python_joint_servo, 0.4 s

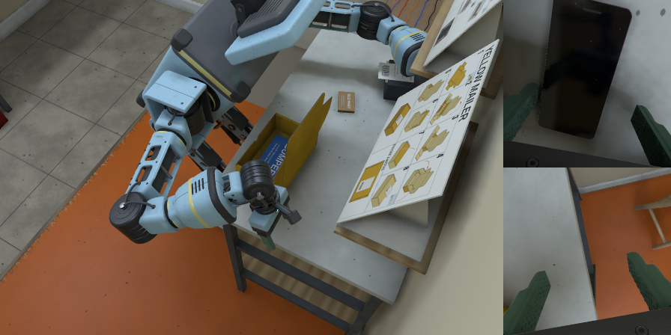R joints 126 80 -69 119 92 -98 37, 455 -408 956, 26 0 -97, 2 -100 0, 80. L joints 122 23 -82 65 81 -92 -55, 670 178 850, 10 0 -99, -99 10 -10, 96. Torso joints 302. Base. Camera 652 -809 1951, -30 45 -84, 87 49 -4
right.servo_j([2.191, 1.402, -1.207, 2.083, 1.604, -1.703, 0.653])
right.gripper.move(0.080)
left.servo_j([2.125, 0.406, -1.428, 1.129, 1.416, -1.597, -0.959])
left.gripper.move(0.096)
torso.move(0.302)
base.move(0.000, 0.000, 0.000)

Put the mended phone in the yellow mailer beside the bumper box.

right.servo_j([2.191, 1.401, -1.207, 2.083, 1.604, -1.703, 0.654])
left.servo_j([2.122, 0.220, -1.429, 0.794, 1.444, -1.638, -1.105])
